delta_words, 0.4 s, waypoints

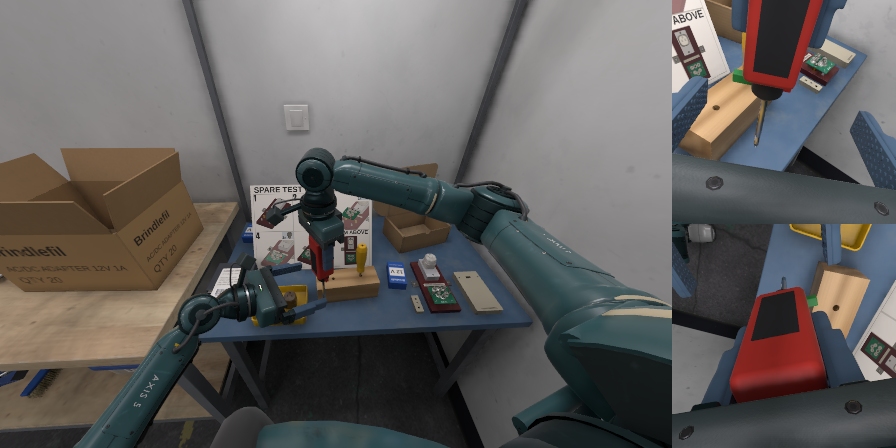R -32 361 364, 1 100 -1, -54 1 84, 42. L -63 406 326, 82 27 51, 53 -1 -85, 110. Camera 1413, 0 59 81, 100 0 0

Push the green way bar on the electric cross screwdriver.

R up 1 close 10 L right 40 down 12 away 18 tipaway 0
